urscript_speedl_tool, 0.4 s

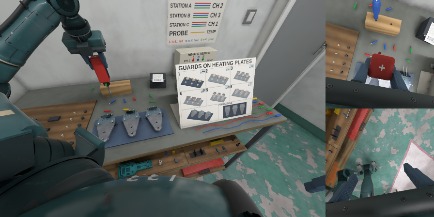R 434 338 36, 0 100 0, 87 0 -49, 110. L -265 175 450, -8 93 36, 97 -1 25, 42. Base. Head 29 43. Camera 447, 0 68 73, 100 0 0

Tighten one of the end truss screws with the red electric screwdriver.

speedl(in_tool([0.000, 0.000, 0.000, 0.00, 0.00, 0.00]), a=5) # right
rq_move(0) # right
speedl(in_tool([-0.069, -0.044, -0.025, 0.00, 0.01, 0.00]), a=5) # left
rq_move(185) # left
set_base([0.000, 0.000, 0.000])
set_head([0.00, 0.00])
